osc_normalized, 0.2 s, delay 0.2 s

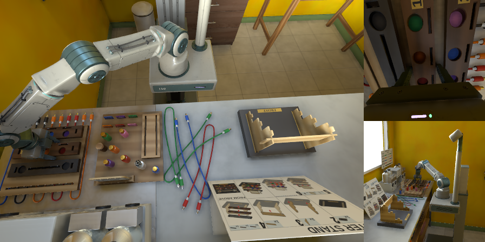R 469 -546 29, 0 -1 -100, -100 -1 0, 65. Base. Camera 669 1 740, -40 3 -92, 6 100 1

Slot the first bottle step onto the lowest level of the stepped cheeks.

[0.000, -0.002, 0.005, 0.013, 0.003, 0.000, 0.55, 0.000, 0.000, 0.000]
